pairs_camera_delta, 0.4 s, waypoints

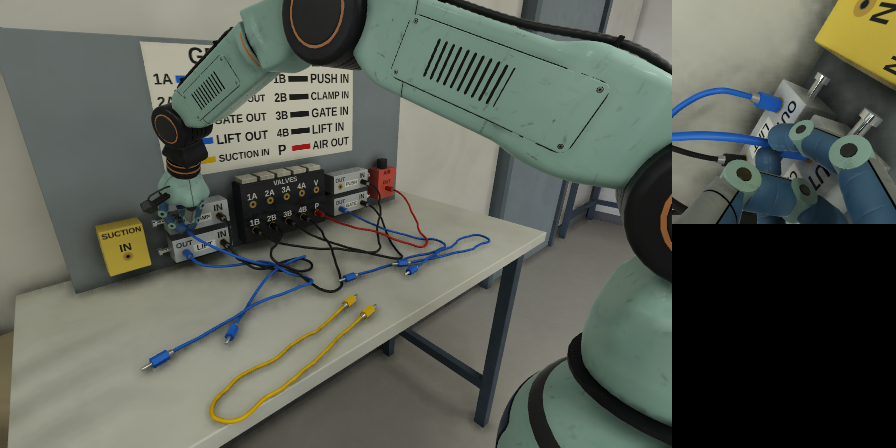R -332 3 771, -27 71 65, -57 -66 48, 19, tips 0 28 99, 9 -9 142, -9 -8 144. Base. Camera 413, -1 -93 -37

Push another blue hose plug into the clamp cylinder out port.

position x=-6 y=-4 z=+5 rotation rx=+0.4 ry=-0.2 rz=+0.4 grip=-16 thumb thumb_x=+0 thumb_y=+0 thumb_z=+0 index index_x=-1 index_y=+14 index_z=+5 middle middle_x=+8 middle_y=+9 middle_z=-1 | base forward=+0 left=+0 turn_left=+0.0
